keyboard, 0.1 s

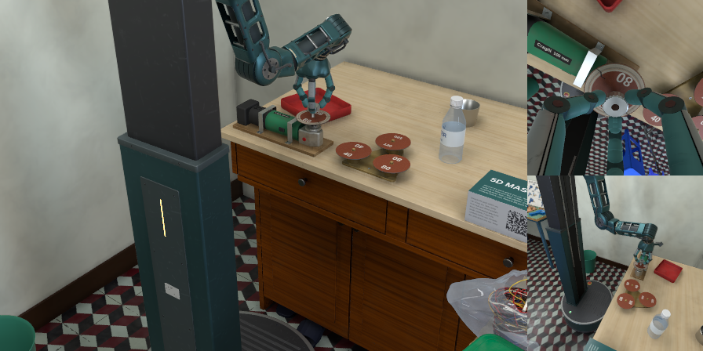R 109 880 1840, 0 100 0, 78 0 -62, 29, tips 0 -23 152, 20 12 152, -20 12 152. Base. Camera 1014, -2 51 86, 100 3 0

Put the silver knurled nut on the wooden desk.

> d3 r7 w2 e1 x15
